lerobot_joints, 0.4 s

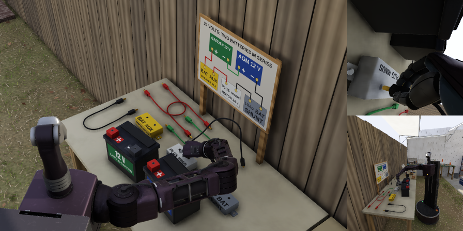R joints 80 62 -108 70 -15 43 26, 568 -301 879, 70 15 -70, -18 98 4, 10, tips 14 28 105, 20 49 105, 6 51 106, -9 36 47, -18 35 42. Torso joints 654. Base. Camera -643 -388 2115, 75 9 -65, 12 -99 0
{"j1.pos": 79.9, "j2.pos": 62.1, "j3.pos": -108.0, "j4.pos": 70.0, "j5.pos": -14.6, "j6.pos": 43.3, "j7.pos": 25.5, "grip.pos": 12, "thumb_x.pos": 14.1, "thumb_y.pos": 27.5, "thumb_z.pos": 104.6, "index_x.pos": 19.9, "index_y.pos": 49.1, "index_z.pos": 104.8, "middle_x.pos": 6.0, "middle_y.pos": 50.9, "middle_z.pos": 105.6, "ring_x.pos": -8.9, "ring_y.pos": 35.9, "ring_z.pos": 46.7, "little_x.pos": -18.4, "little_y.pos": 34.9, "little_z.pos": 42.4, "t1.pos": 654.3, "forward.pos": 0.0, "left.pos": 0.0, "turn_left.pos": 0.0}

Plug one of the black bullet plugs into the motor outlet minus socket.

{"j1.pos": 78.2, "j2.pos": 61.5, "j3.pos": -107.4, "j4.pos": 68.9, "j5.pos": -13.8, "j6.pos": 43.3, "j7.pos": 24.1, "grip.pos": 0, "thumb_x.pos": 13.4, "thumb_y.pos": 42.1, "thumb_z.pos": 99.9, "index_x.pos": 19.2, "index_y.pos": 46.0, "index_z.pos": 103.7, "middle_x.pos": 4.9, "middle_y.pos": 39.1, "middle_z.pos": 99.7, "ring_x.pos": -9.0, "ring_y.pos": 36.1, "ring_z.pos": 46.3, "little_x.pos": -18.1, "little_y.pos": 34.9, "little_z.pos": 42.5, "t1.pos": 654.3, "forward.pos": 0.2, "left.pos": 0.1, "turn_left.pos": 0.0}
